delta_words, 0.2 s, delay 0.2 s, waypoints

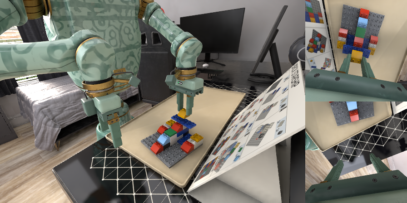R -132 236 325, -1 100 1, 60 1 -80, 80. L 97 255 468, -1 100 0, -59 0 81, 30. Base. Camera 372, -3 42 91, 100 7 0

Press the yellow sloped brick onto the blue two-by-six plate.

R right 1 away 1 cw 1 L left 4 down 4 near 4 tipaway 0 close 30 B500500500
